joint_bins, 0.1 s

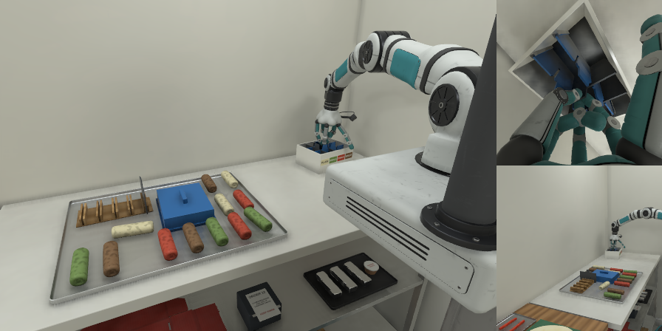R joints 22 73 41 3 62 -121, 764 -271 961, 9 1 -100, -14 99 0, 1, tips 0 -6 146, 111 -36 130, 6 8 147, -6 8 147, 20 6 93. Torso joints 809. Base. Camera -226 537 1375, 84 -38 -39, -41 -91 0

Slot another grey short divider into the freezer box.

128 129 125 128 129 128 0 128 128 128 128 128 128 128 128 128 128 128 128 128 128 128 128 128 128 128
